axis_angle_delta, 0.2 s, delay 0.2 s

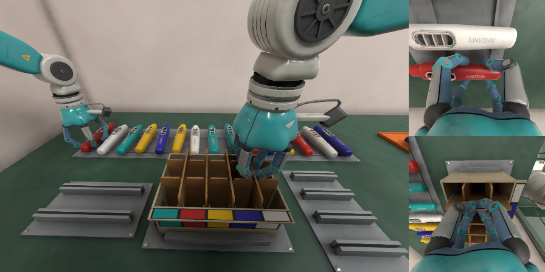R 348 -85 104, 4 -1 -100, -68 73 -4, 1, tips 0 -6 123, 7 0 123, 0 9 122, -9 0 123. L 545 361 22, 1 0 -100, -73 -69 -1, 35, tips 0 23 122, 27 0 122, 0 -25 122, -24 0 122. Base. Head 0 34. Camera 165 0 298, 83 0 -56, 0 -100 0

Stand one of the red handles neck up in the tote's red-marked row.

right position: 0.1 -0.1 -0.3; rotation: -0.98 0.05 -0.18 0.3; gripper: 0.5; thumb: 0.0 -0.3 0.0; index: 0.3 0.0 0.0; middle: 0.0 0.3 0.0; ring: -0.3 0.0 0.0
left position: -0.5 -2.7 3.8; rotation: -0.31 -0.61 -0.73 4.8; gripper: 2.1; thumb: 0.1 -1.5 -0.7; index: -2.3 0.1 -1.1; middle: 0.7 2.2 -1.0; ring: 1.7 0.1 -0.8
